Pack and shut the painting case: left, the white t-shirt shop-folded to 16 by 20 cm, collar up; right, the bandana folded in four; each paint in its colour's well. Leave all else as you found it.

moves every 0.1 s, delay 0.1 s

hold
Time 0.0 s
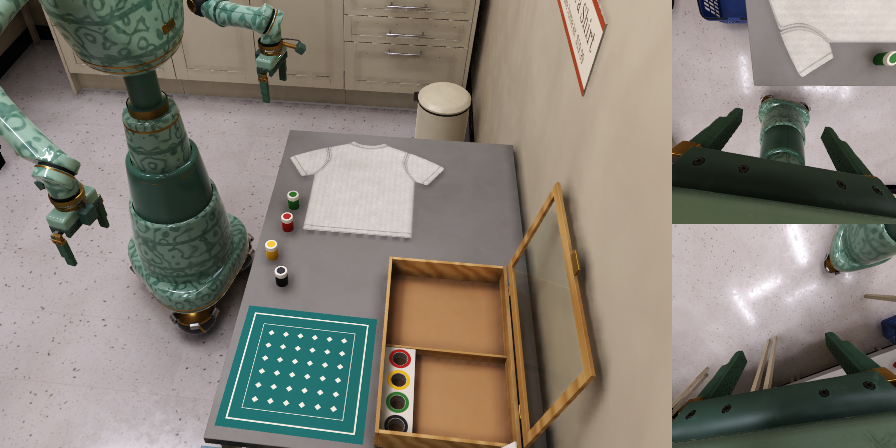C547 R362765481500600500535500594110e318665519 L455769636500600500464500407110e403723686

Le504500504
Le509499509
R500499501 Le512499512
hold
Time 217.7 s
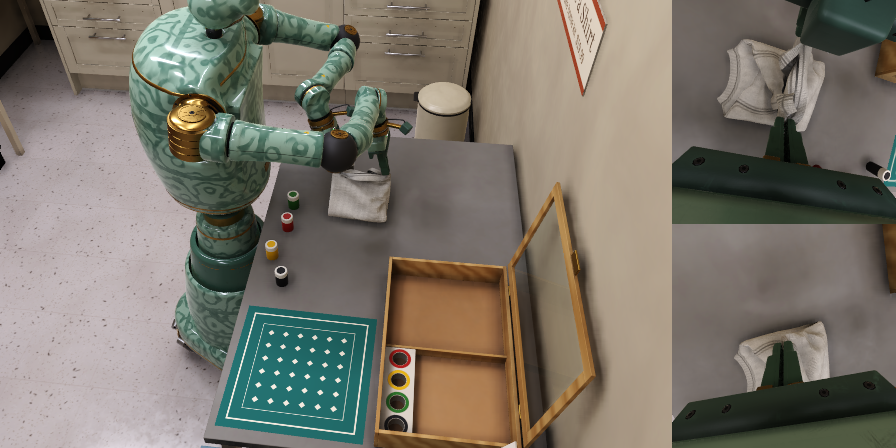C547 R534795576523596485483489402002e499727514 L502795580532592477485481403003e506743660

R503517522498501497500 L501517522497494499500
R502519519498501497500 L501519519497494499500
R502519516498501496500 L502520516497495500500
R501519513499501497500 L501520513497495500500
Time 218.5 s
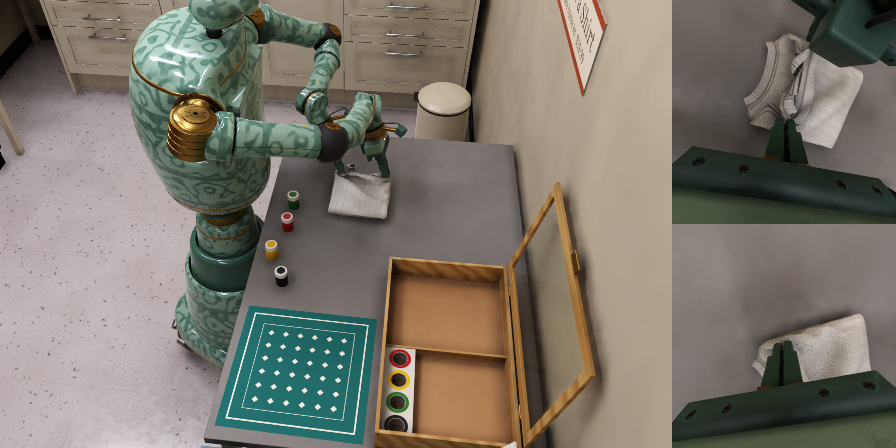C547 R536810589529593479478485404002e495737535 L503810592537590475498474404003e493751677

R500501500
L499500500499500500500
hold
hold
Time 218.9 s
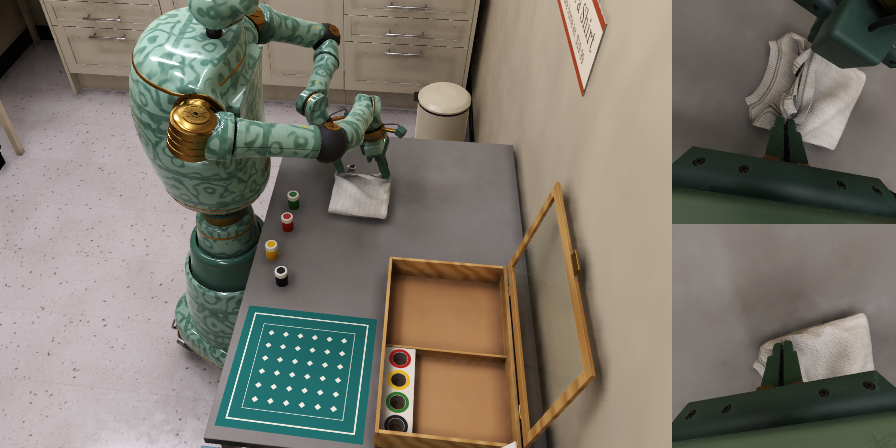C547 R536811589529593479478485404002e494738535 L503811593537589474499473404003e492752678

hold
hold
R500501502500499498500 L499502502502501498500
R500504505501498497500 L498504504503502497500
R500507507502497496500 L498507505504503496500
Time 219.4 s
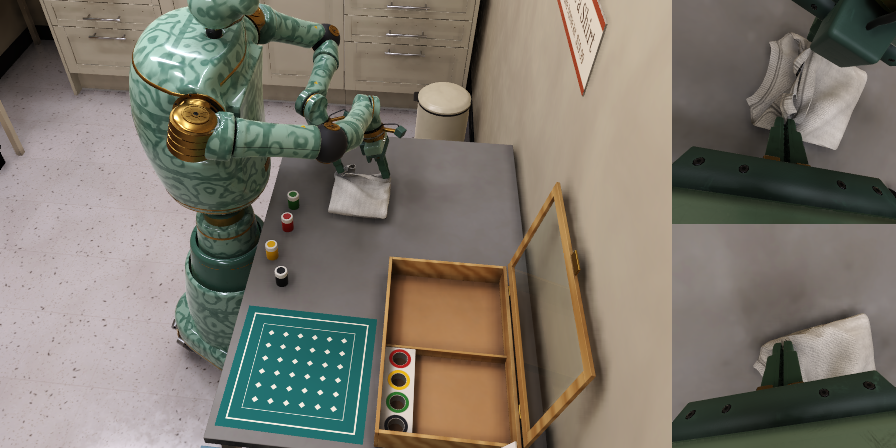C547 R536811590531593480479486403002e494738535 L503811593538589475497475403003e492752678

R501509506502497496500 L499510506504503497500
R500508504 L500509505502501498500
R500506503501499499512 L500506504500500499511
R500503504 L500503504
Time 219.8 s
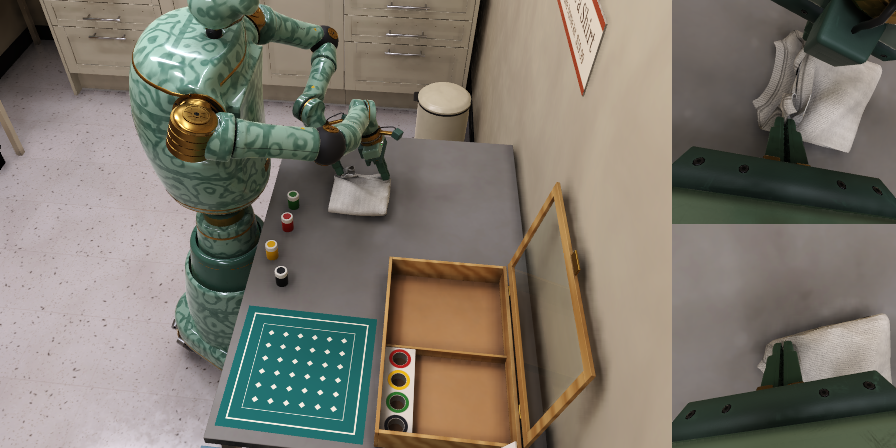C547 R536815592535592483481489402002e493740536 L503815596541589478494478403003e491754678

R501501506500500500517 L500501506500500500527
R501499509 L499499508
R501497509500500500514 L499497510500500500540
R501494509 L500495510
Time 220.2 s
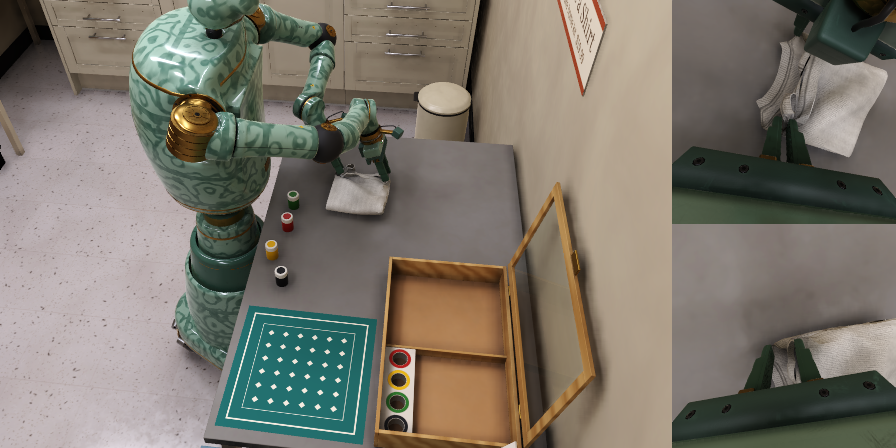C547 R537815595535592483481489402042e492741539 L503815599541588478494478403023e489753681

R501492508 L501492509500500500507
R501490506 L501490505
R501490503 L500490503
R500493501 L500493501
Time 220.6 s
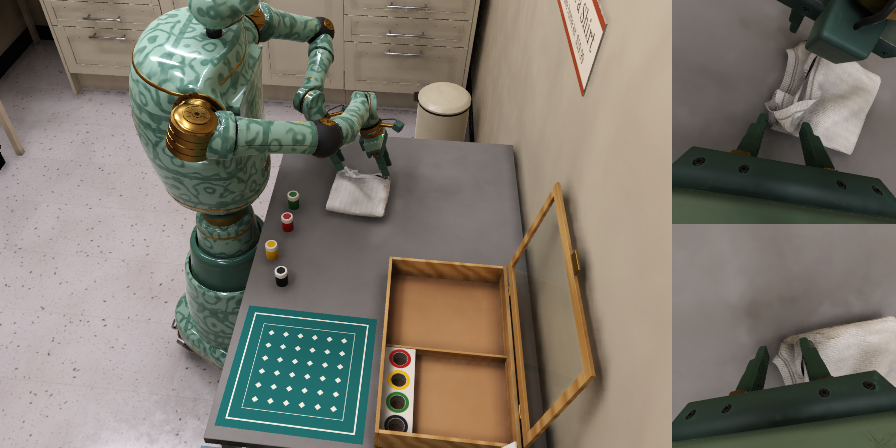C547 R537812598535592483482489402043e492740542 L503812602541588477493478403046e488750685

R500497500500500500503
hold
hold
hold
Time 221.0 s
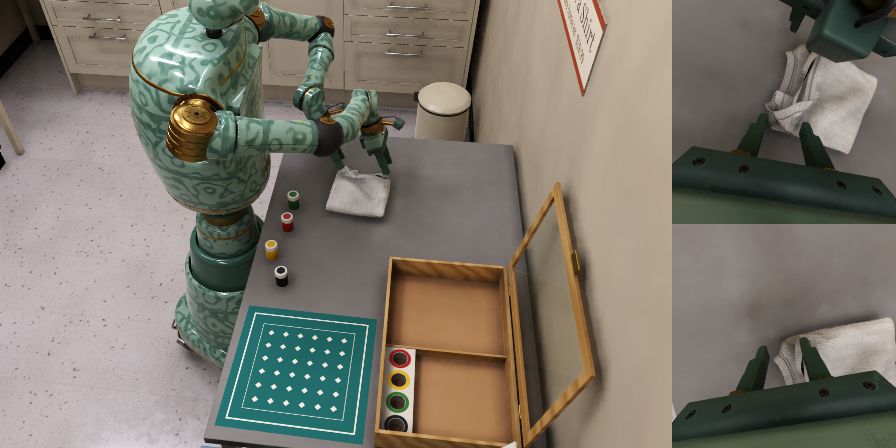C547 R538811598535592483482489402043e492739542 L503811602541589478493478403046e488749685

hold
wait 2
R499500496499500500500 L499500500501499500500
R499500492e503496496 L499501500
R500501490498500501497 L500503500502498501500
